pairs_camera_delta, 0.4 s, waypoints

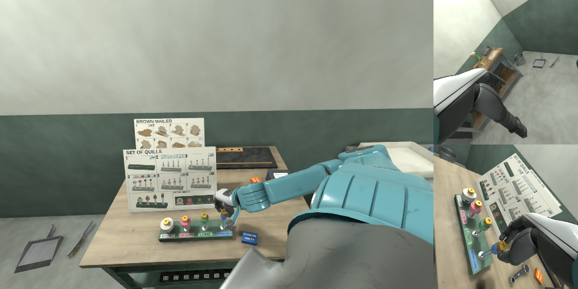R 27 253 612, 0 80 60, -61 -47 63, 22, tips 9 28 123, 24 63 125, 6 67 126. L -539 371 18, -1 80 60, 97 16 -20, 96, tips 15 12 123, 21 -106 124, 4 -106 125. Base. Head -46 36. Camera 1540, 0 -81 -59

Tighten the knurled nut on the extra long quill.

R: position x=+0 y=-4 z=-3 grip=+6 thumb thumb_x=+4 thumb_y=-4 thumb_z=+1 index index_x=+0 index_y=+5 index_z=+1 middle middle_x=+0 middle_y=+2 middle_z=+0 | L: position x=+0 y=+0 z=+0 | base forward=+0 left=+0 turn_left=+0.0 | head pan=+0.1 tilt=+0.0
